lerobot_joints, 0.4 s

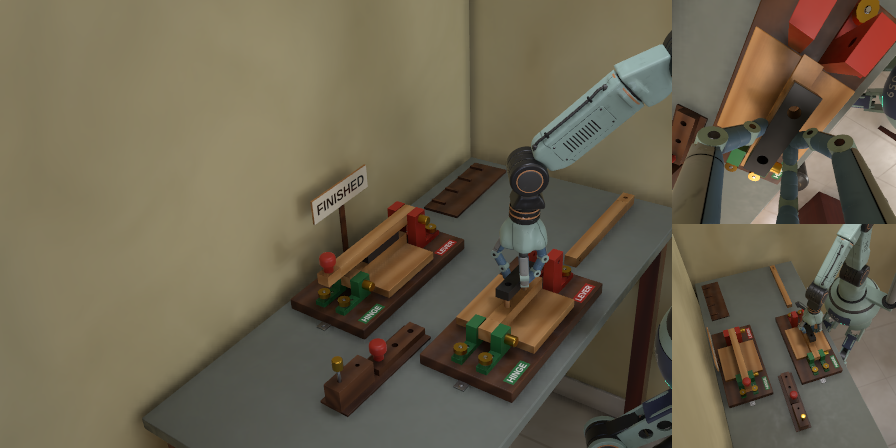R joints 1 -3 125 -2 45 -145, 335 -14 132, 3 -3 -100, -83 56 -4, 20, tips 0 -28 146, 5 12 140, -5 12 141. Torso joints 181. Base. Camera 517 1391 1150, 11 -85 -52, -99 -7 -9
{"j1.pos": 1.1, "j2.pos": -3.0, "j3.pos": 125.4, "j4.pos": -2.0, "j5.pos": 45.3, "j6.pos": -145.4, "grip.pos": 14, "thumb_x.pos": 0.0, "thumb_y.pos": -27.8, "thumb_z.pos": 146.1, "index_x.pos": 5.3, "index_y.pos": 12.0, "index_z.pos": 140.3, "middle_x.pos": -5.4, "middle_y.pos": 12.0, "middle_z.pos": 140.8, "t1.pos": 181.0, "forward.pos": 0.0, "left.pos": 0.0, "turn_left.pos": 0.0}

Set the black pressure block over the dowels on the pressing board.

{"j1.pos": 1.4, "j2.pos": -2.0, "j3.pos": 125.9, "j4.pos": -1.7, "j5.pos": 43.6, "j6.pos": -145.7, "grip.pos": 4, "thumb_x.pos": 0.0, "thumb_y.pos": 4.9, "thumb_z.pos": 129.1, "index_x.pos": -13.3, "index_y.pos": -7.5, "index_z.pos": 122.5, "middle_x.pos": 13.4, "middle_y.pos": -7.5, "middle_z.pos": 122.8, "t1.pos": 181.0, "forward.pos": 0.0, "left.pos": 0.0, "turn_left.pos": 0.0}
